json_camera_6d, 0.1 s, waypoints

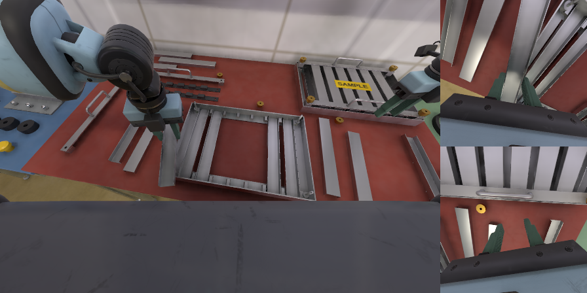R 511 -106 446, 0 50 87, 99 -10 6, 43. L -142 -32 408, -1 50 87, 99 -10 7, 35. Base. Head 0 60. Camera 419, 0 -50 -87
{"right": {"position": [0.511, -0.106, 0.446], "rotation": [-0.113, -0.863, 0.493, 0.994, -0.097, 0.059], "gripper": 0.043}, "left": {"position": [-0.142, -0.032, 0.408], "rotation": [-0.121, -0.862, 0.492, 0.993, -0.102, 0.066], "gripper": 0.035}, "base": [0.000, 0.000, 0.000], "head": [-0.001, 1.048]}

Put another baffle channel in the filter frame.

{"right": {"position": [0.513, -0.106, 0.447], "rotation": [-0.115, -0.865, 0.489, 0.993, -0.102, 0.054], "gripper": 0.043}, "left": {"position": [-0.096, -0.028, 0.406], "rotation": [-0.124, -0.862, 0.491, 0.992, -0.107, 0.062], "gripper": 0.027}, "base": [0.000, 0.000, 0.000], "head": [-0.002, 1.046]}
